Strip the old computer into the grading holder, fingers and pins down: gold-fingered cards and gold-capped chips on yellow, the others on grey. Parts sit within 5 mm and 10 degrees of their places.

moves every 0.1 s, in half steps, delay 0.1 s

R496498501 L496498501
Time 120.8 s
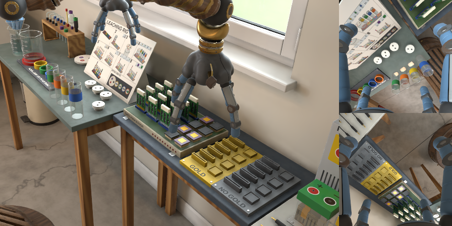C531 R529627464500600500433500574196t500390679i609500679m500609679r391500679e465516391 L453629624500600500567500426195t500610679i610500679m500390679r390500679e363592582

R487500509t500506500i494500500m500494500r506500500 L491498503500498500500
R473506521500502500500t500512500i489500500m500489500r511500500 L480496511501496498500e502502486
R466508530500504500500t500511500i489500500m500489500r511500500 L473494515501496498500e512502460
R464508531500504500500t500508500i489500500m500489500r511500500 L471496512500494500500e520498445
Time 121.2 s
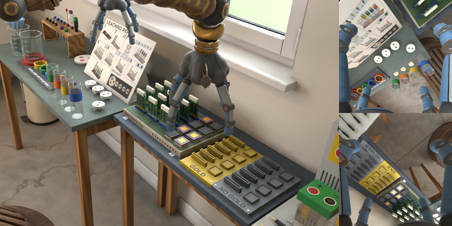C531 R525628468500600500434500575178t500401679i599500679m500599679r401500679e465518391 L450628627501600500569499427195t500610679i610500679m500390679r390500679e364593578

R464510531500504500500t500506500i489500500m500489500r511500500 L469500512e520498454
R458512536500504500500t500505500i489500500m500489500r511500500 L464498515502494501500e514498460
R449514545500504500500t500506500i489500500m500489500r511500500 L458496521502492501500e511498464
R441516551501504498500t500507500i489500500m500489500r511500500 L453496524502490501500e512496468
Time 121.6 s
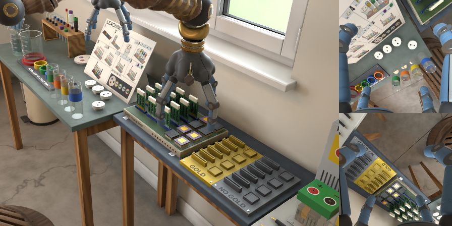C531 R516632476500600500437500577158t500409679i586500679m500586679r414500679e466521393 L443628630501600500572499431195t500610679i610500679m500390679r390500679e366593568

R436518554500506500500t500508500i489500500m500489500r511500500 L451498525501490502500e510496474
R436520556500506500500t500508500i489500500m500489500r511500500 L448496526501490502500e507496477
R434522560500506500500t500509500i489500500m500489500r511500500 L446496528502490501500e506498481
R430522561500508500500t500509500i489500500m500489500r511500500 L446496528502488501500e505498483
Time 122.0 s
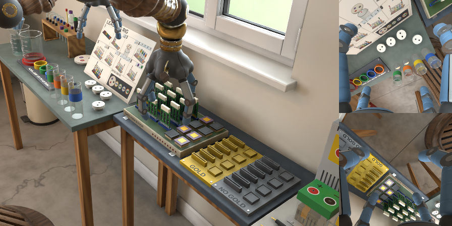C531 R502636489500600500440500580134t500419679i572500679m500572679r428500679e468527398 L432627636501600501577500437195t500610679i610500679m500390679r390500679e366594563

R427522562500508500500t500509500i488500500m500488500r512500500 L443496529502488501500e505498489
R429520565500506500500t500509500i488500500m500488500r512500500 L443494529502490501500e505496491
R427522564500506500500t500510500i488500500m500488500r512500500 L442496529500488500500e506496495
R425524563502506501500t500511500i494500500m500494500r506500500 L443496529500488500500e504498499
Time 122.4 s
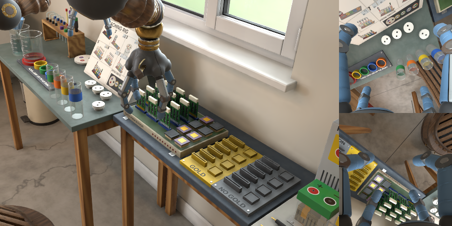C531 R488641502500600500445501583111t500430679i560500679m500560679r440500679e471534404 L421627642501600502582500443195t500610679i610500679m500390679r390500679e366594560

R426524566502506501500t500512500i494500500m500494500r506500500 L443496531501488502500e504498501
R429522565500508500500t500512500 L441496531501488502500e503498503
R429522563500508500500t500507498i486500497m500486497r514500497 L443498529500490500500e503498505
R429522563500506500500t500502500i499500500m500499500r501500500 L443498529502490501500e513492500
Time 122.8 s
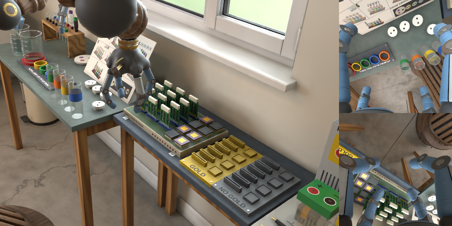C531 R473647516500600500450500586089t500444679i553500679m500553679r447500679e473545415 L409626649501600502587500451195t500610679i610500679m500390679r390500679e365594560

R430520561500506500500t500502500i502500500m500502500r498500500 L446496528502488501500e527482493
R433520557500506500500 L449496525500490500500e531478494
R437520557500506500500 L449496525500490500500e527478500
R440518553500506500500 L451498525502490501500e527480502
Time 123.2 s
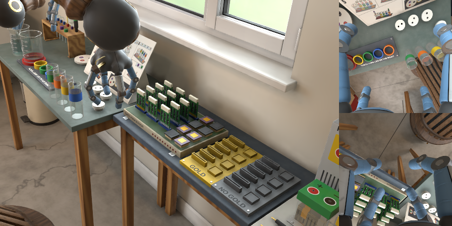C531 R457652531500600499455501589086t500447679i552500679m500552679r448500679e473559431 L396626656502600502591499459195t500610679i610500679m500390679r390500679e371590559

R442516550502506501500 L453498524501490502500e529478502
R447516547502504499500 L458498521501492502500e532476505
R452516542501504498500 L461498520502492501500e532474505
R456514537500504500500 L466498515500494500500e532472505
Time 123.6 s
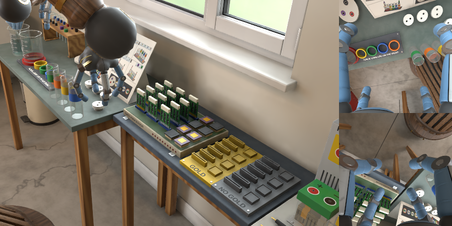C531 R445657542501600500458501591086t500447679i552500679m500552679r448500679e470568443 L387626661502600503594500465195t500610679i610500679m500390679r390500679e377586560

R461510532 L471498514500494500500e532472505
R475506520500502500500 L481500509e522480504
hold
L496498499
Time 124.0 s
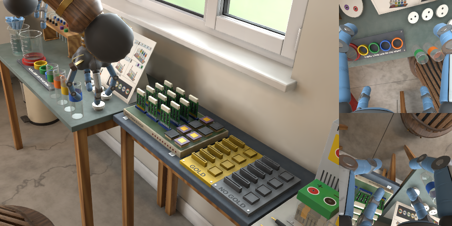C531 R440658546500600499460501592086t500447679i552500679m500552679r448500679e469572448 L383626663502600503595499468195t500610679i610500679m500390679r390500679e381581560

hold
hold
hold
R496498501
L496498501
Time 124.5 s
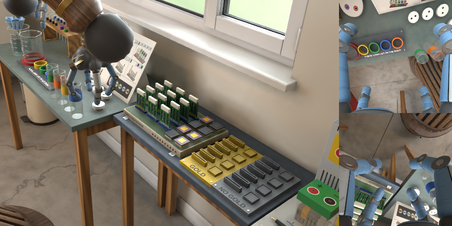C531 R440658546500600500460500592086t500447679i552500679m500552679r448500679e469572448 L383626663501600503595500468195t500610679i610500679m500390679r390500679e381582560

R496496501 L494498500
hold
hold
hold
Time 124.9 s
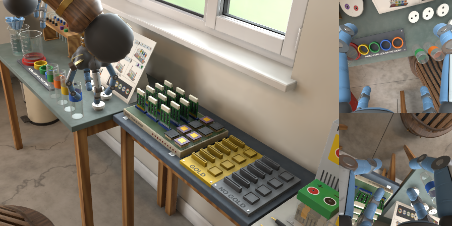C531 R440658546500600500460500591086t500447679i552500679m500552679r448500679e469572448 L383626663501600503595500468195t500610679i610500679m500390679r390500679e381582560

B500499500
B502494502
B505487505
B507478508
B510471510
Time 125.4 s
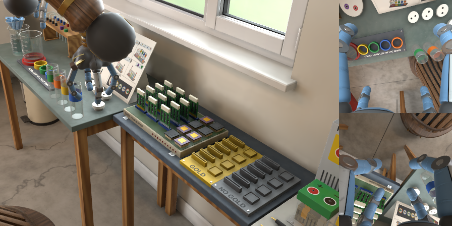C531 R441658546500600499459501591086t500447679i552500679m500552679r448500679e472572448 L383626663502600503595499468195t500610679i610500679m500390679r390500679e383582559

R504502495502500501500 B513464513
B515458515
B516453517
B518449519
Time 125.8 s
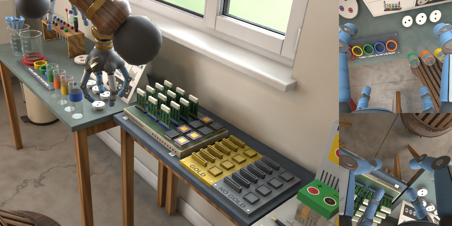C531 R457658542500600500455500589086t500447679i552500679m500552679r448500679e494572444 L393626656501600503596499473195t500610679i610500679m500390679r390500679e400582552

B519446520
R498498499 B520443520
B521442521
B521441522
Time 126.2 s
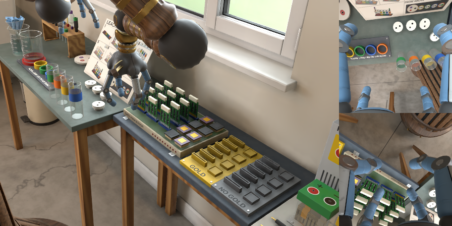C531 R477658537500600500449500586086t500447679i552500679m500552679r448500679e521572443 L407626647501600503598500479195t500610679i610500679m500390679r390500679e420582544

B520442521
B520443520
B519446520
B518450519
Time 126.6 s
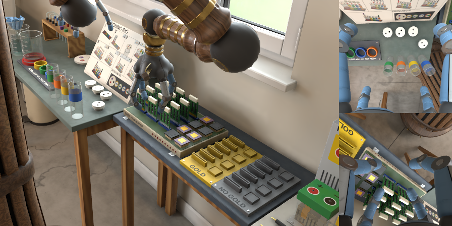C531 R499658534500600500444500583086t500447679i552500679m500552679r448500679e548572443 L422625639501600503599500485195t500610679i610500679m500390679r390500679e441582537

L495500502500500500500 B516455517
L495500502 B514460514
B511466512
B509473510
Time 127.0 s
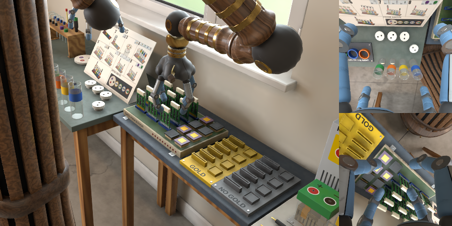C531 R515658533500600500440500580086t500447679i552500679m500552679r448500679e567572444 L433626634500600503600500490195t500610679i610500679m500390679r390500679e456582533

B507480507
B504487504
hold
hold
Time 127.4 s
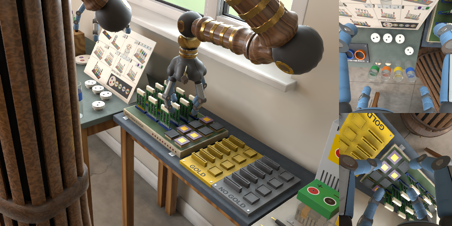C531 R522658532500600500438500579086t500447679i552500679m500552679r448500679e574572444 L437626631500600503600500492195t500610679i610500679m500390679r390500679e461582531

hold
hold
hold
hold
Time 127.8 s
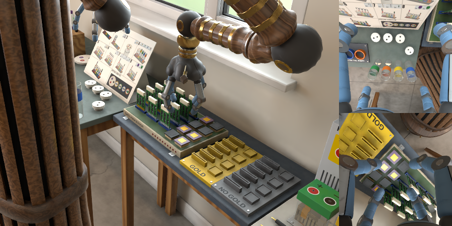C531 R521658533500600500438500579086t500447679i552500679m500552679r448500679e573572444 L436626632501600503600500492195t500610679i610500679m500390679r390500679e461582531

R498500499t500506500i495500500m500495500r505500500 L498498499
R497504498t500511500i489500500m500489500r511500500
R497516498t500512500i488500500m500488500r512500500
R498530499t500512500i488500500m500488500r512500500
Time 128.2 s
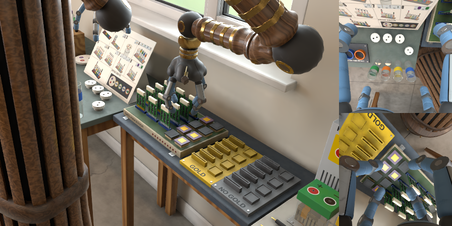C531 R521659532500600500438500579076t500453679i548500679m500548679r452500679e574572444 L437625631500600503600500492195t500610679i610500679m500390679r390500679e461582531

R498542499t500512500i488500500m500488500r512500500
R498550499t500502500i498500500m500498500r502500500
R498554499t500510496i484500494m500484494r516500494 L498500499
R499556497t500503500i497500500m500497500r503500500
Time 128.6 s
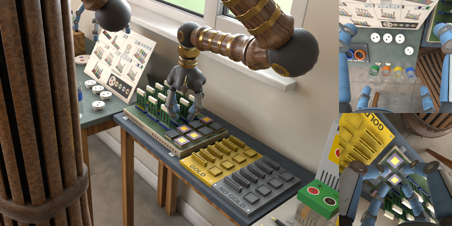C531 R521668532500600500438500579050t500466679i535500679m500535679r465500679e571575444 L437625632500600503600500492195t500610679i610500679m500390679r390500679e461582531

R500556500t500503501i497500501m500497501r503500501
R498556499t500502499i497500499m500497499r503500499
R499550497t500519490i473500485m500473485r527500485
R499542497t500504499i495500498m500495498r505500498
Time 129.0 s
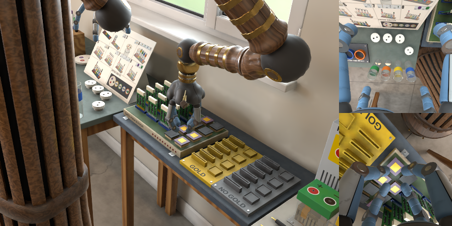C531 R522683532500600500438500579036t500472677i527500677m500527677r473500677e567579445 L437626632500600503600500492195t500610679i610500679m500390679r390500679e461582531

R498532499t500508497i488500495m500488495r512500495
R498522499t500488506i515500509m500515509r485500509
R498510499t500491504
Ri513500506m500513506r487500506
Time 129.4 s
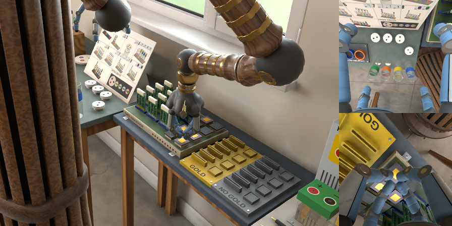C531 R522689532500600500438500579026t500476676i521500675m500521675r479500675e565581445 L437626632500600503600500492195t500610679i610500679m500390679r390500679e461582531

hold
hold
R497506501
R496514500
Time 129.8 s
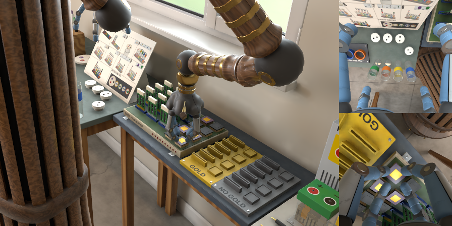C531 R522690532500600500438500579040t500470679i530500679m500530679r470500679e565581445 L437626632500600503600500492195t500610679i610500679m500390679r390500679e461582531

R496516500
R497512501
hold
hold
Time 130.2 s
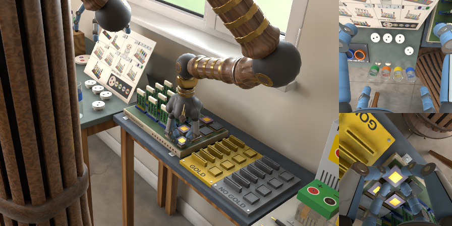C531 R522693532500600500438500579039t500470679i530500679m500528678r470500679e564582446 L437626632500600503600500492195t500610679i610500679m500390679r390500679e461582531

Ri497500500m500499501r503500500
R498500499i495500500m500496501r505500500
Ri499500500r505500500
Rt500503498i494500497m500495497r506500497
Rt500505498i491500496m500493496r508500496
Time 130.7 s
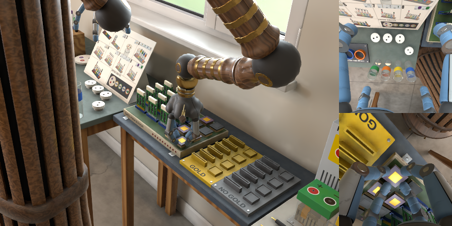C531 R522693532500600500438500579036t500471678i528500679m500526679r473500679e564582446 L437626632500600503600500492195t500610679i610500679m500390679r390500679e461582531

hold
Rr506500497
Ri493500497
Rt500502499i493500497m500495498r506500497
Rt500503499i492500496m500494497r507500497
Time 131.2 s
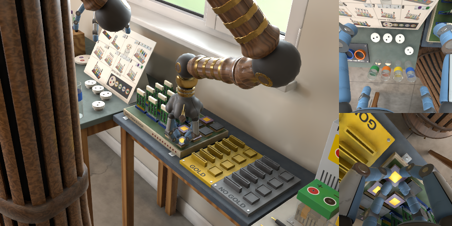C531 R522692532500600500438500579028t500476676i525500678m500523677r476500677e564582446 L437626632500600503600500492195t500610679i610500679m500390679r390500679e461582531

R501500498i491500496m500493497r508500496
Rt500503499i490500496m500492496r509500496
Ri489500495m500491495r510500495
Rt500504498i488500494m500490495r512500494
Rt500505498i487500494m500489494r513500494
Rt500506497i486500493m500487493r514500493
Ri485500492m500486493r515500492
Rt500507496i483500491m500485492r516500491
R499498497t500508496i482500491m500484491r517500491
Ri481500490m500483490r518500490
Rt500509495i480500489m500482490r520500489
Rt500510494i479500488m500481489
Rt500511494i478500488m500480488r522500488
Ri477500487m500479488r523500487
R501496498t500512493i476500486m500478487r524500486
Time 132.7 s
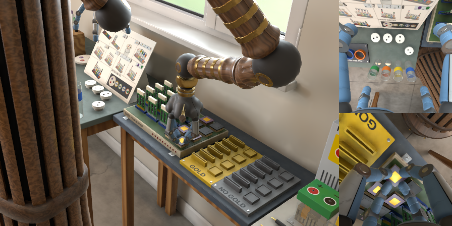C531 R522692532500600500438500579027t500477676i525500678m500523677r476500678e564582446 L437626632500600503600500492195t500610679i610500679m500390679r390500679e461582531

Rt500513492i475500485m500477486r525500485
R501494498t500514492i474500484m500475485r526500484
Ri473500484r527500484
R501492498t500515491i472500483m500473483r528500483
R499490497t500516490i471500482r529500482
R498492499t500514492i473500484m500475485r526500484
R497496501t500513492i475501485m500477486r525500485
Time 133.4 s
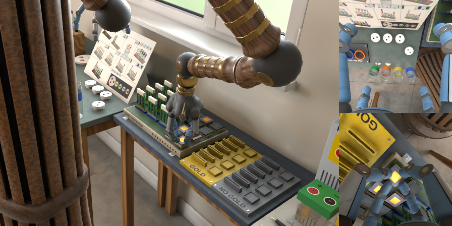C531 R522691532500600500438500579026t500477676i525499678m500523677r476500678e565581445 L437625632500600503600500492195t500610679i610500679m500390679r390500679e461582531

R497494501t500511494i478501488m500480489r522501488
R498492499
R498492499m500480488
R498490499
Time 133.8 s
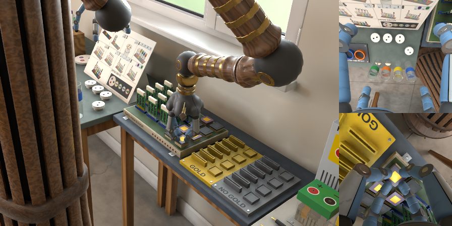C531 R522690532500600500438500579026t500477677i525499678m500522677r476499678e565581445 L437626632500600503600500492195t500610679i610500679m500390679r390500679e461582531

R498488499
R498488499
hold
hold
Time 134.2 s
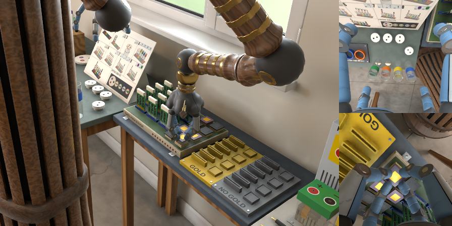C531 R522688532500600500438500579026t500477677i525499678m500522677r476499678e566580445 L437626632500600503600500492195t500610679i610500679m500390679r390500679e461582531

hold
R514486497t500508496i482501491m500484491r518501491
R535476495t500506496i485501492m500487492r515501492
R562486493t500505497i487501493m500489494r512501493
R583502489t500503498i489501494m500491495r511501494
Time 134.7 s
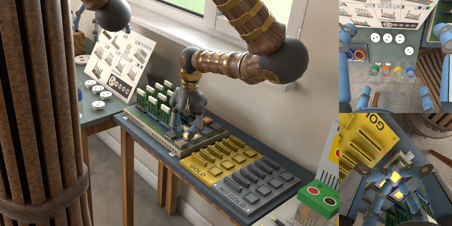C531 R528685531500600500438500579027t500477676i525499678m500522677r476499678e569577442 L437626632500600503600500492195t500610679i610500679m500390679r390500679e461582531

R598506488i490501495m500492496r510501495
R598506488t500502499i491501496m500493496r509501496
R598506488r508501496
R597508490i492501496m500494496
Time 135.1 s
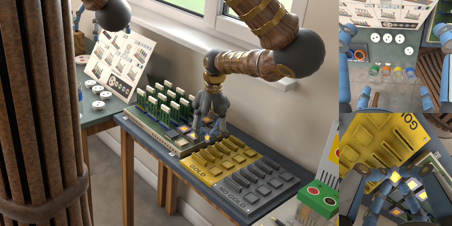C531 R547687529500600500438500579027t500476676i525499678m500522677r476499678e574572439 L437626632500600503600500492195t500610679i610500679m500390679r390500679e461582531

R595508489m500494497
R596506487t500501499
R595506489m500495497r507501496
R588510489r507501497
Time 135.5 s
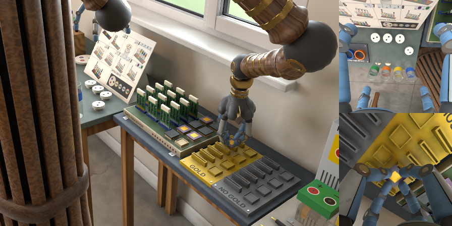C531 R569689527500600500438500579027t500476676i525499678m500523677r476499678e577567436 L437626632500600503600500492195t500610679i610500679m500390679r390500679e461582532

R562518493m500494497
R534524494
R513516498t500503499i491501496m500493497r509501496
R501504498i490501495m500492496r510501495
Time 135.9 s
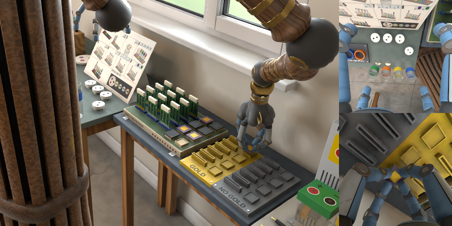C531 R584694525499600500438500579027t500476676i525499678m500522677r476499678e578567437 L437626632500600503600500492195t500610679i610500679m500390679r390500679e461582532

Ri491501496m500493497r509501496
Rt500501500i493501497m500495498r507501497
hold
hold
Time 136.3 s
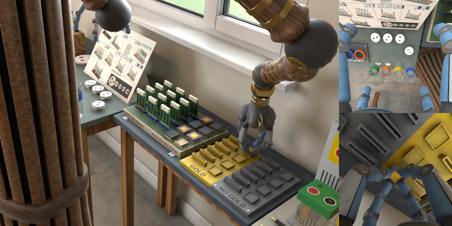C531 R584694525500600500438500579027t500476677i525499678m500522677r476499678e578567437 L437626632500600503600500492195t500610679i610500679m500390679r390500679e461582532

R497500501i494501497m500496498r506501497
R496504502
R496506502i493501496m500497498r507501496
R497508501t500501499i492500496
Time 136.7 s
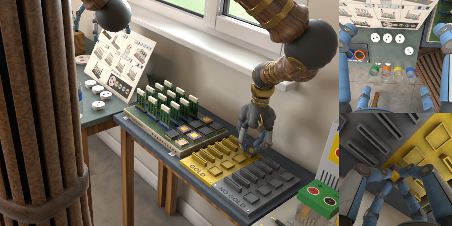C531 R584695525500600500438500579024t500477676i525500678m500520676r476499678e577567438 L437626632500600503600500492195t500610679i610500679m500390679r390500679e461582532

hold
Rt500499501i493499497
Rt500499501
Rr507499497
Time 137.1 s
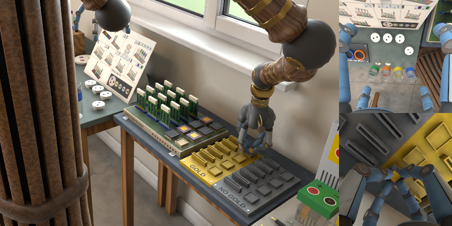C531 R584695525500600500438500579020t500478675i525501678m500518674r476501677e577567438 L437626631500600503600500492195t500610679i610500679m500390679r390500679e461582531

hold
R496502500
R495500501m500501500
R493500503r506500497
R493500503
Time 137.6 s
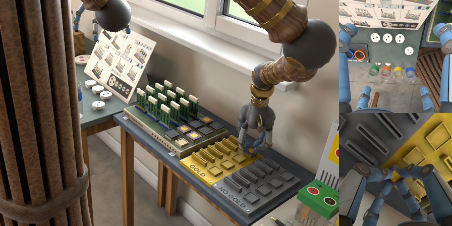C531 R584695525500600500438500579021t500478676i525500678m500518674r476500678e577567438 L437626632500600503600500492195t500610679i610500679m500390679r390500679e461582532

R493500503
hold
Rt500498501i495500498m500501501r505500498
Ri496500498m500502501r504500498
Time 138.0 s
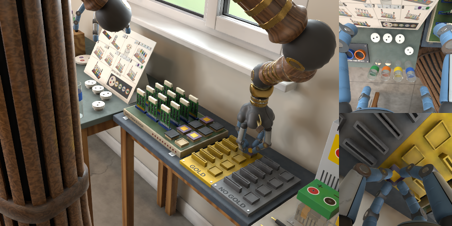C531 R584696526500600500438500579022t500478676i525500678m500518674r476500678e577568439 L437626632500600503600500492195t500610679i610500679m500390679r390500679e461582532

hold
Rt500497501i498500499m500503502r502500499
hold
hold
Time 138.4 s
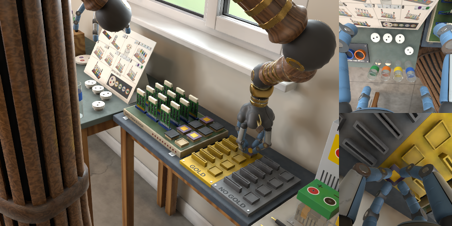C531 R584696526500600500438500579027t500475677i525500678m500521676r476500678e577568438 L437625632500600503600500492195t500610679i610500679m500390679r390500679e461582532

hold
hold
R497502498t500501500i497500499r503500499
Ri496500498m500499499r504500498
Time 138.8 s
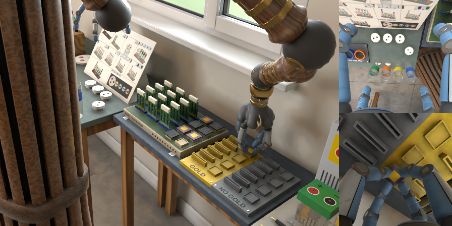C531 R584696526500600500438500579029t500474677i525500678m500522677r476500678e577568438 L437626632500600503600500492195t500610679i610500679m500390679r390500679e461582532

Rt500502500i495500498m500498499r505500498
Rt500501499i496500498m500499499r504500498
Rt500499500i498500499m500502501r502500499
hold
Rt500498501i500500499m500503502r500500499
Rt500497501i503500500m500506501r497500500
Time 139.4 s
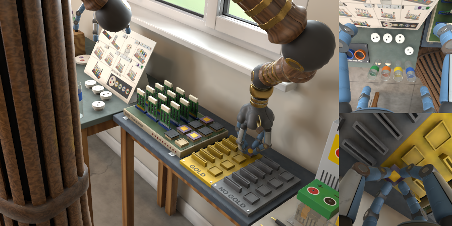C531 R584696526500600500438500579030t500474677i525500678m500523677r475500678e577568438 L437626632500600503600500492195t500610679i610500679m500390679r390500679e461582532

Rt500496501i506500501m500507501r495500501
Rt500496501m500506501r495500501
Rt500497501r496500501
R497494501t500499501
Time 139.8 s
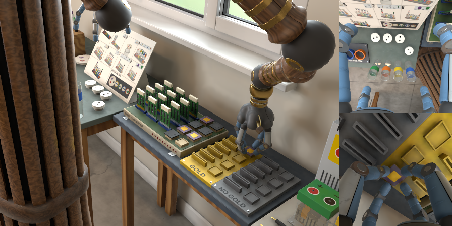C531 R584696525500600500438500579039t500470678i530500678m500528678r471500678e577568438 L437626632500600503600500492195t500610679i610500679m500390679r390500679e461582532

R489478503m500502501
R474464508t500501500m500501501r501500500e511484502
R444468516i499500500r501500500e506492510
R414478523
